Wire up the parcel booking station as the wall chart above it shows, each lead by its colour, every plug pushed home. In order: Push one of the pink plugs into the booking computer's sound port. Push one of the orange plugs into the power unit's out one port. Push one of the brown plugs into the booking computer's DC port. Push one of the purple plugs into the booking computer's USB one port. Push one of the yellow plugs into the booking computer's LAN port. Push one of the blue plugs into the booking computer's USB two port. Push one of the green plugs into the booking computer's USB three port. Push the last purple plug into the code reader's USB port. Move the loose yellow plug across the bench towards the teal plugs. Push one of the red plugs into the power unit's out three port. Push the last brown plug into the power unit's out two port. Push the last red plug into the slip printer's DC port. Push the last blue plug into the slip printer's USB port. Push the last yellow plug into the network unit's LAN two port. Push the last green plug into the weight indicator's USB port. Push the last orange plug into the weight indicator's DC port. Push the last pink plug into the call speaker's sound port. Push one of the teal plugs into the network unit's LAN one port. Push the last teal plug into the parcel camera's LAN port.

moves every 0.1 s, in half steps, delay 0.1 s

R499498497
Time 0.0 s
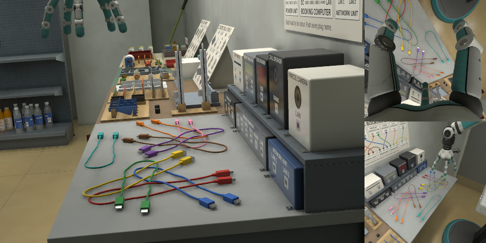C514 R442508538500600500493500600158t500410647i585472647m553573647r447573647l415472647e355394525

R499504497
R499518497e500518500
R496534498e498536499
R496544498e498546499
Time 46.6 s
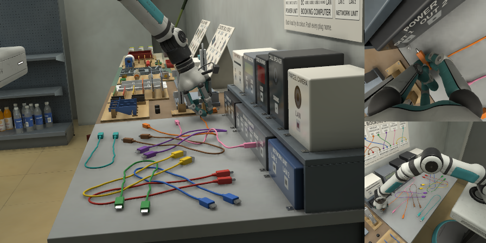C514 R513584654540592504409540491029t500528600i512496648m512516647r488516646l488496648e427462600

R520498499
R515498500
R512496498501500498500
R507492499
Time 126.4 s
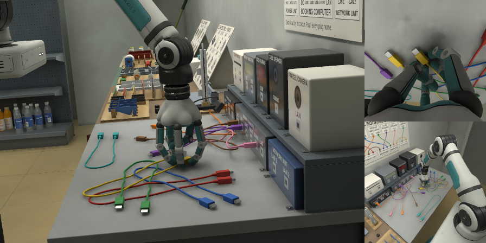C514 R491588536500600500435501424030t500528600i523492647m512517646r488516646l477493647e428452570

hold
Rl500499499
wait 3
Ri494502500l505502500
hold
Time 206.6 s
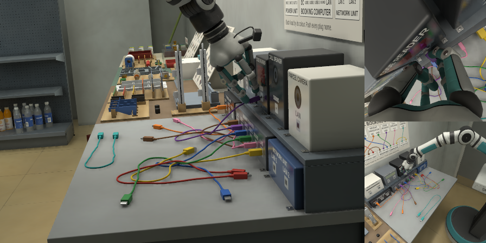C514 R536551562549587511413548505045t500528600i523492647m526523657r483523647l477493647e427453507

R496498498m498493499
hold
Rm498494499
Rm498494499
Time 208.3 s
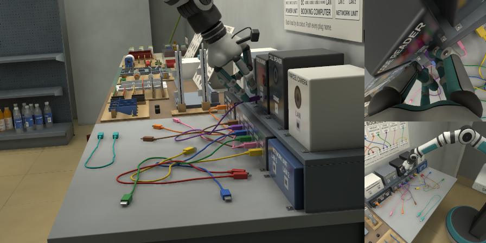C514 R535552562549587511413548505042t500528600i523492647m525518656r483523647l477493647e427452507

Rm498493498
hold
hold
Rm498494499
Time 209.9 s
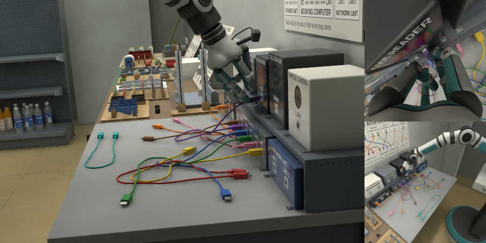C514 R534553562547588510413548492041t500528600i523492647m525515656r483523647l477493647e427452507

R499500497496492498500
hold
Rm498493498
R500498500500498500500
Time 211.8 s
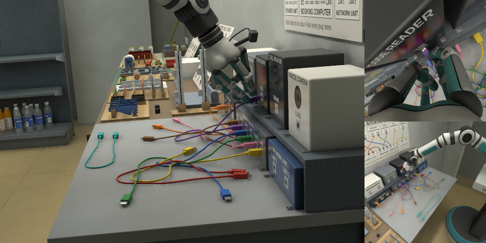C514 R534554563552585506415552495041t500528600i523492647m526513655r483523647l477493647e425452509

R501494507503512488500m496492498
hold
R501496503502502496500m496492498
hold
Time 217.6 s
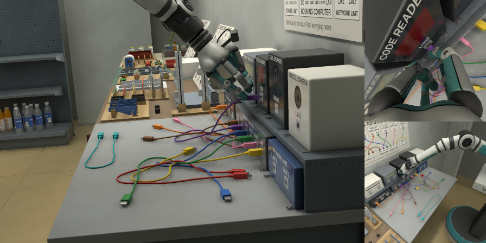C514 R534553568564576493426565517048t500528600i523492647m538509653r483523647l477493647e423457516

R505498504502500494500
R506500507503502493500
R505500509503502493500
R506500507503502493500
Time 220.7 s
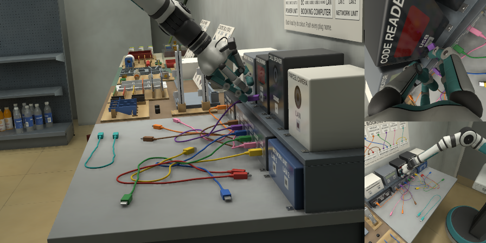C514 R534552569568573506429563533047t500528600i523492647m536510654r483523647l477493647e423452513

R506492490501490498500
R506492490501488498500
R502494490501490498500
R497494492501492498500
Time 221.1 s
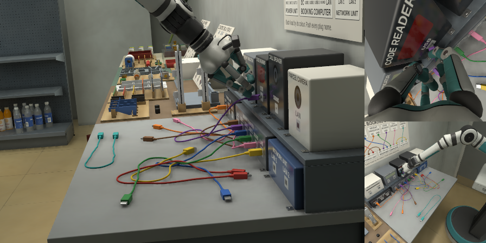C514 R536551567567573511427563528042t500528600i523491647m531502652r483523647l477493647e423450511

R495492496501494498500
hold
hold
R499498497
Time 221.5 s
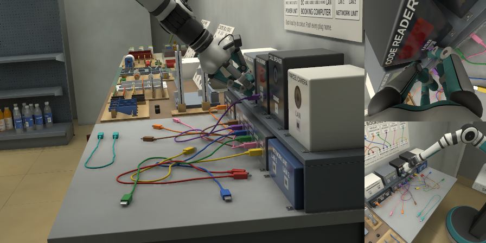C514 R535551567567573513427563526042t500528600i522491647m531501652r483523647l477493647e423449510

hold
hold
hold
hold
R493482495
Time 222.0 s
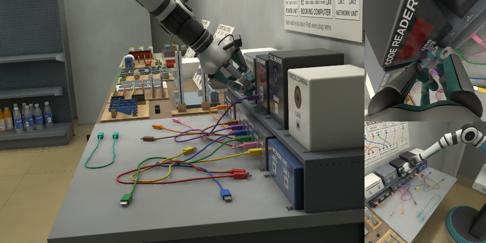C514 R535551567567573513427563526042t500528600i522491647m531501652r483523647l477493647e423449510

R490470492499502502500
R492476493494506509500
R495496496490512520500
R498504499488516523500
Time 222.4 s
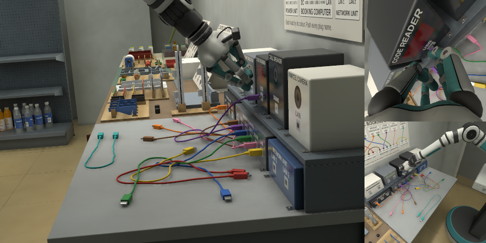C514 R534547566563577507424559527042t500528600i522491647m531501652r483523647l477493647e422448510

R496506500488516525500
R496506500488514525500
R496506500489514526500
R496506498488516523500
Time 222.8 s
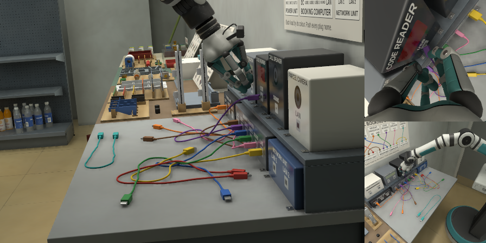C514 R533550566547588494417547531042t500528600i522491647m531501652r483523647l477493647e426458514

R496504498489514521500
R496502498494508515500
hold
hold
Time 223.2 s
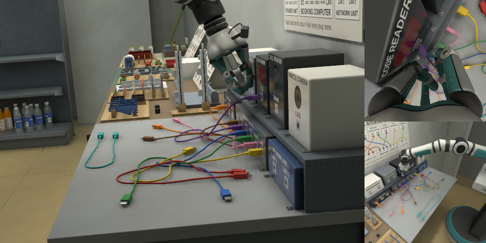C514 R533551566537592486415539535042t500528600i522491647m531501652r483523647l477493647e429469516

hold
Rm496511503r503495501
hold
Rm495511503r504494500
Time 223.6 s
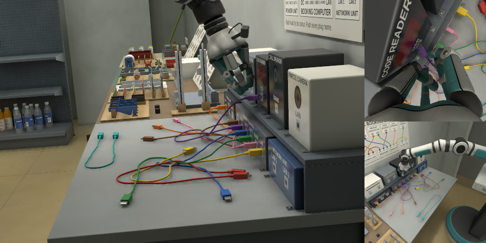C514 R533551566537592486415539535037t500528600i523492647m525507653r485520648l477493647e429469516

Rm495511503
Rm495511502
Rm495511502
Rm498509501
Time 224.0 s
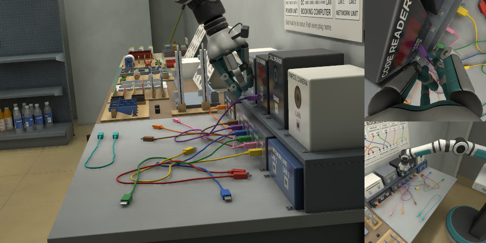C514 R533551566537592486415539535034t500528600i523492647m518518656r488517647l477493647e429469516

Rm500507501
Rm502506501
Rm503505501
Rm504505500
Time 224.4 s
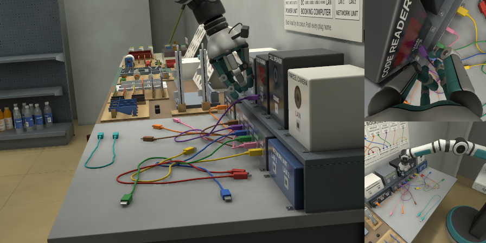C514 R533551566537592486415539535038t500528600i523492647m519527657r488517647l477493647e429469516

Rm504505500
hold
Rm504505500
Rm503504500
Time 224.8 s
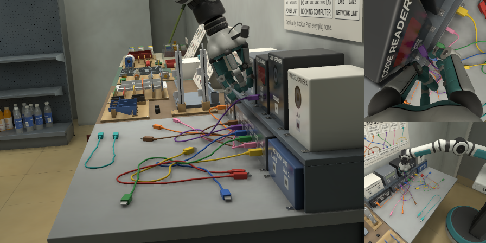C514 R533551566537592486415540535043t500528600i523492647m523532657r488516647l477493647e429469516

R497496497
Rm500500499
hold
Rm499498499
Rm498496499
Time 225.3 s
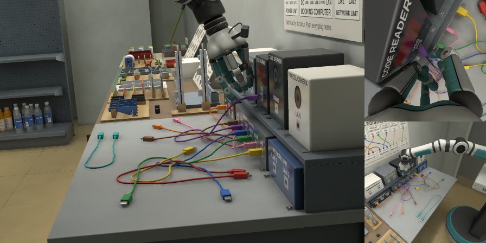C514 R533551566537592486415540535042t500528600i523492647m523531656r488516647l477493647e429469516

Rm499499499
Rm497496499
Rm497496499
Rm497496498
hold
Rm498497498
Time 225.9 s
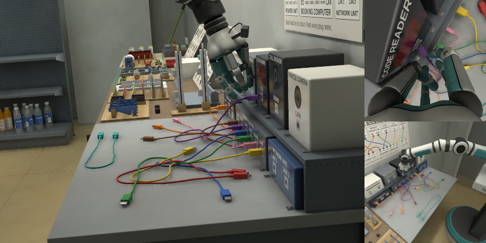C514 R533551566537592486415539535038t500528600i523492647m519526653r488516647l477493647e429469516

Rm497497498
Rm497496498
Rm497496498
Rm498497498
Rm498497498
Rm498497498
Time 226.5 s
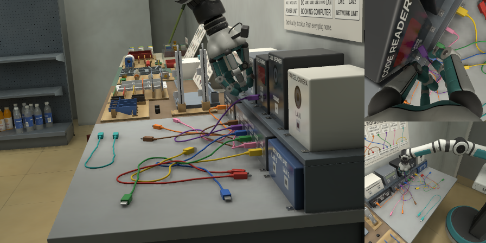C514 R533551566537592486415540535033t500528600i523492647m514520650r488516647l477493647e429469516

Rm498497498
Rt500490522m498497498
Rt500488524m499498498
Rt500486523
Rt500486518
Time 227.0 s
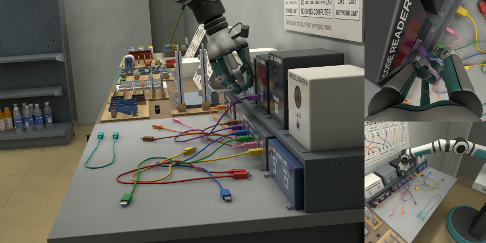C514 R533551566537592486415539535024t500519621i523492647m512516647r488516647l477493647e429469516

Rt500489514
hold
hold
hold
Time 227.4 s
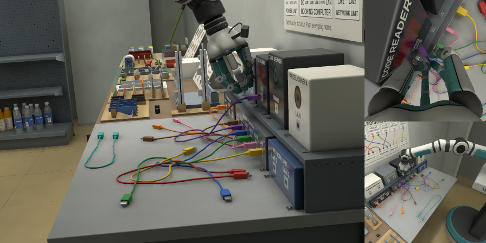C514 R533551566537592486415539535015t500506637i523492647m512516647r488516647l477493647e429469516

Rt500501498
Rt500500499
Rt500500499
Rt500501498
hold
Rt500514488
Rt500516483
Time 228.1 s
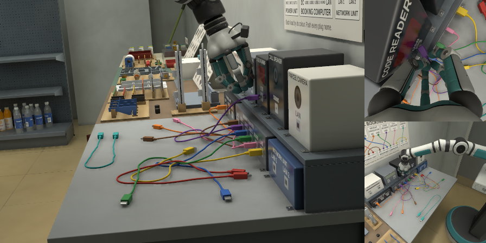C514 R533551566537592486415539535016t500508634i523492647m512516647r488516647l477493647e429469516

Rt500515483
Rt500508487
Rt500504490
Rt500502491
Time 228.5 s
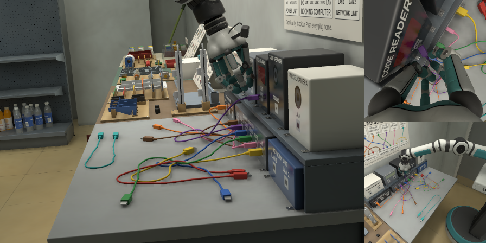C514 R533551566537592486415540535028t500526613i523492647m512516647r488516647l477493647e429469516

Rt500502491
Rt500501491
hold
hold
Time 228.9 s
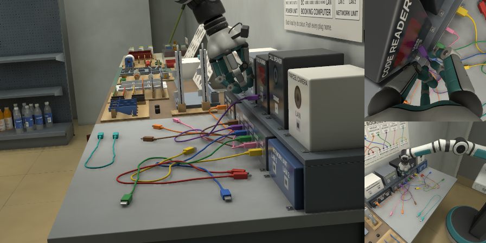C514 R533551566537592486415539535030t500528601i523492647m512516647r488516647l477493647e429469516

hold
hold
hold
Ri498501500m501502500r499502500l502501500
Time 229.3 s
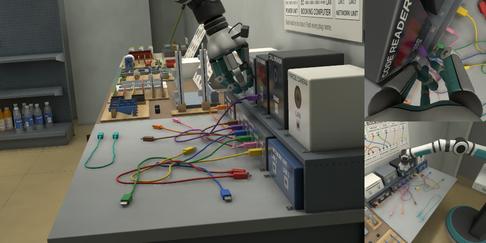C514 R533551566537592486415540535030t500528600i523492647m512516647r488516647l477493647e429469516

hold
hold
Rl501500500
hold
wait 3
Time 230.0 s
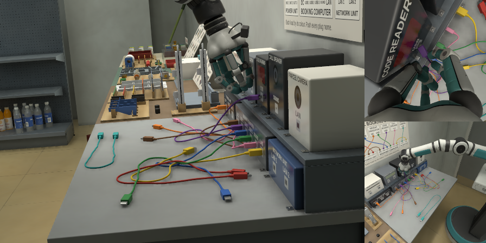C514 R533551566537592486415540535032t500528600i521493647m513518647r487518647l479493647e429469516

hold
R503504493503496499500
R508512490505490498500
R511520489
R507524492
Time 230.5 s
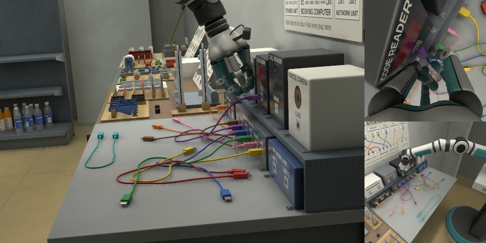C514 R534553565538592490414540532032t500528600i521493647m513518647r487518647l479493647e429468514

R502524494
R499514497
hold
hold
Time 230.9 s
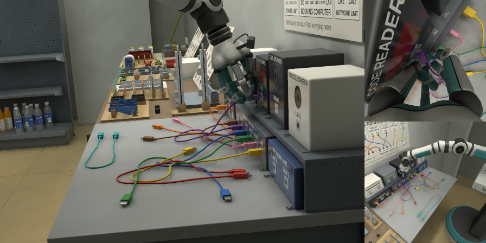C514 R535557564538592490414539532032t500528600i521493647m513518647r487518647l479493647e430471515

hold
hold
hold
R497498497
hold
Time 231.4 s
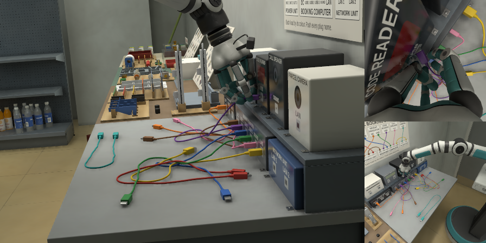C514 R535557565538592490414539532032t500528600i521493647m513518647r487518647l479493647e430471515

hold
hold
R498500499496506498500
R498500499494510500500
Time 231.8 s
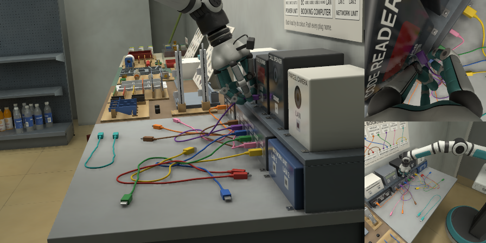C514 R535557564538592488414540533032t500528600i521493647m513518647r487518647l479493647e430472515

R498500499496508500500
hold
R497498497l499499500
Rl498497500
Ri494502500m497495500r504495500l499498500
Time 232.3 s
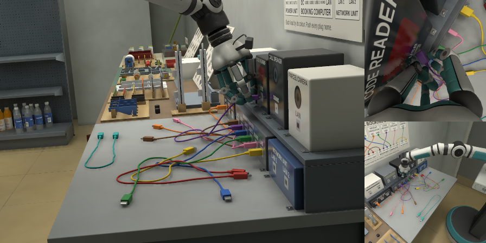C514 R535558565538591485416541535032t500528600i521493647m513518647r487518647l479494646e430476516

Rl506500500
Ri494502500m497496500
Ri494502500
Ri494502500
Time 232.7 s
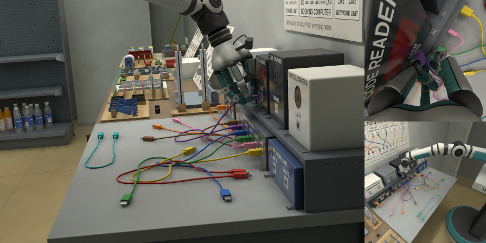C514 R535558565538591485416541535025t500528600i516495647m510514647r490514647l484494646e430476516

Rr501499499
Ri493502499r501498499l502500500
Ri490502496r502496498l503500500
Ri489502494r503496497l504500499
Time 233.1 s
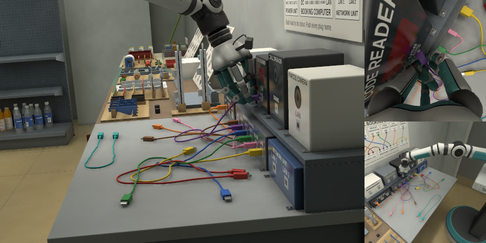C514 R535558565538591485416541535025t500528600i514496649m510513647r489514647l484494647e430476516

Ri492500495r504495496
Ri493499496r506495496
Rr507495496l504501499
hold
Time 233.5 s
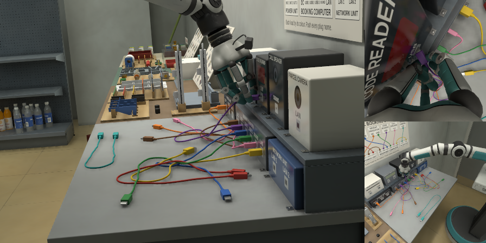C514 R535558565538591485416541535024t500528600i514495648m510513647r490513646l485493647e430476516

hold
hold
R496496494499488502500
R493496491499478502500
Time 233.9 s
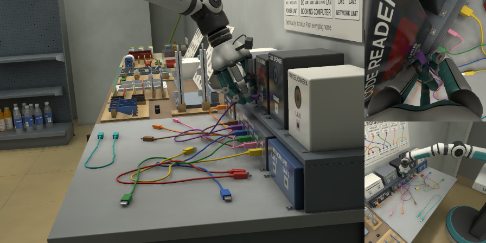C514 R535558564538592486414540532024t500528600i515495648m510513647r491512646l485493648e430474516

R494494489499472502500
R494496487499470502500
R497496486497470501500
R497494486498470499500
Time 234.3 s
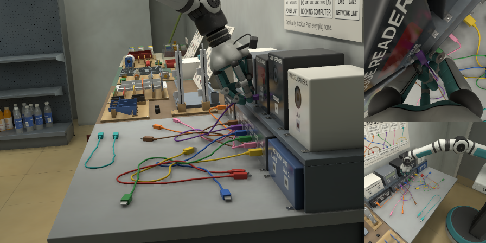C514 R534557562539592493409540513024t500528600i515495648m510513647r491513646l485494648e430466513

R499494487499470497500
R501496487501472498500
R503496488501476498500
R504496491501480498500
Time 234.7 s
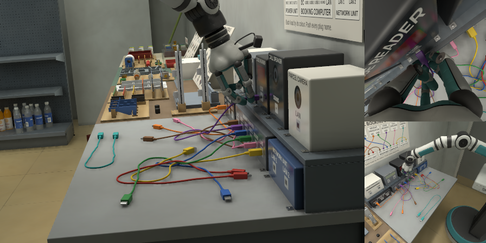C514 R534557560541591500409541494024t500528600i515495648m510513647r492513646l485495648e429460510

R505496493501488498500
R503496497
R503494499500498500500
hold
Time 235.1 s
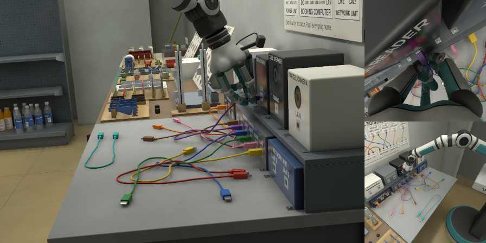C514 R534557560541591503409541489024t500528600i515496648m510513647r492513646l485495647e429459509

R501496498
hold
hold
hold
hold
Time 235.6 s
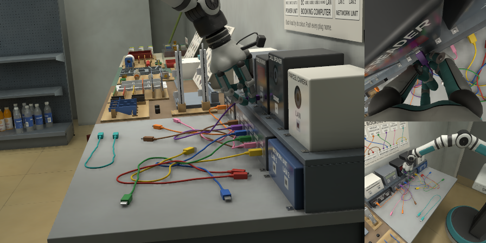C514 R534557560541591503409541489024t500528600i515496648m510513647r492513646l485495647e429459509

hold
R503492499503504499500
R504490500504506500500
R508490501503504497500
R513492501503502493500
R515490500503502488500i496499498r498500501
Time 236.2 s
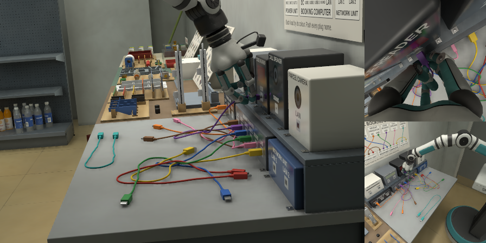C514 R535556560542591503409542492024t500528600i515497648m510514647r492513646l485496647e429458509

R518490499502500484500i493498497m499498499r496500502
R520488499502500479500i491496496m499496498r494497502
R519486501503500477500t500500499i489495495m499491496r495491500
Ri488494494m500485494r498486496
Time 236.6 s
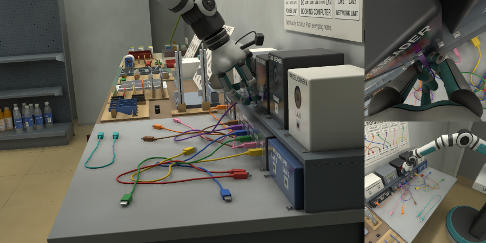C514 R537556560551586504414551492032t500528600i513497647m509520649r489520649l484496648e428456509

Ri488495494r500483494
hold
Rt500500501i507508503m497506502l502500499
Ri507502500m501506500r496503500l494498500
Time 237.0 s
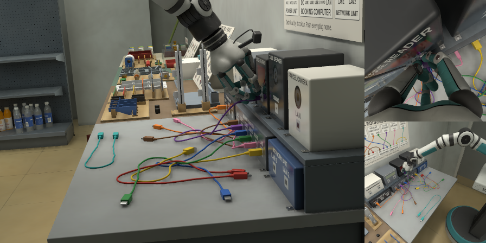C514 R538555560554584504416554492029t500528599i507491645m510506644r486524651l485494648e428455509

Ri507501500m502506500r497505499
R508496497502502496500i505495500m504504500r496505499
R503498497i504495500m506503500r494504500l496499501
Ri505495500m505503500r494501501l495498502
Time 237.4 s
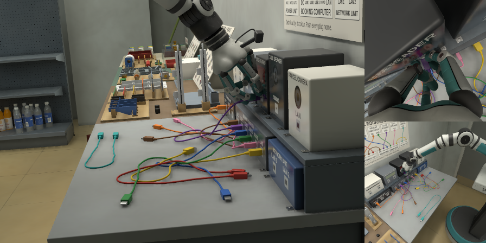C514 R539555560555584505417555493038t500528600i514493645m513513644r482531651l481494647e428455509

Rt500500499i504493499m504504499r496498501l494496502
Ri503491499m503505499r501497500l493494503
Ri503490499m503505499r504498500l494492503
Rt500500501i503490499m503505499l495492503
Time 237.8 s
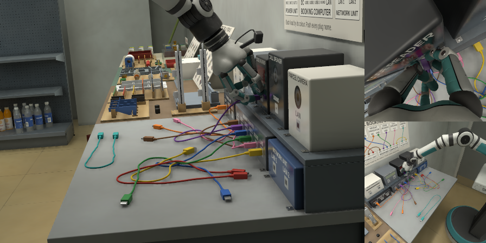C514 R539555560555583505417555493043t500528599i516490642m518517643r478530651l478493648e428455509

Ri503491499m503505499l497491503
Ri506491501m504506500l498492502
hold
hold
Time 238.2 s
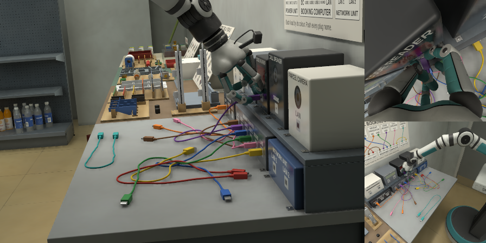C514 R538555560555583505417555493047t500528600i517486640m522523642r481529651l479492648e428455509

R498494499499500502500
R489494500500500506500
R483498500499500513500
R479502498500502517500i504508503m502502500l501507498
